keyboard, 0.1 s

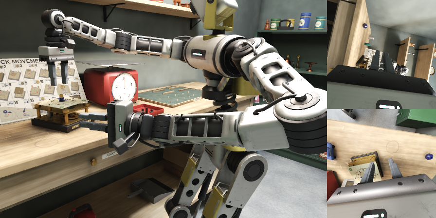R -369 154 859, 0 100 0, -40 0 -92, 40. L -192 199 579, -97 0 24, 0 -100 0, 12. Base. Camera 370, 1 27 96, 100 -3 0

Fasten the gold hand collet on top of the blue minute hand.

esc
